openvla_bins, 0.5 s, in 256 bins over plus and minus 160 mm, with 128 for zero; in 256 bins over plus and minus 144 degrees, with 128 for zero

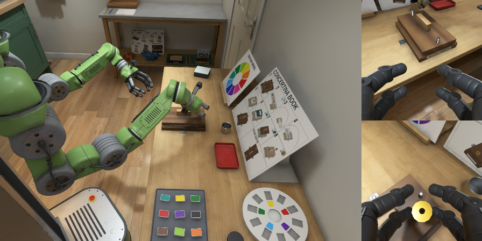R 87 -53 1002, 42 19 89, 77 45 -46, 19, tips 18 -18 147, 18 17 147, -18 20 147, -18 -20 147. L -177 -152 1102, 69 72 10, -50 58 -64, 42, tips 18 29 147, 18 -29 146, -18 -29 146, -18 29 147. Base. Camera 1539, 3 -73 -68

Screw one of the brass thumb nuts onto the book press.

143 123 147 128 128 128 39 128 128 128 128 128 128 128 126 127 128 130 127 128 128 128 128 128 128 84 128 128 128 128 128 128 128 128 128 128 128 128 128 128 128
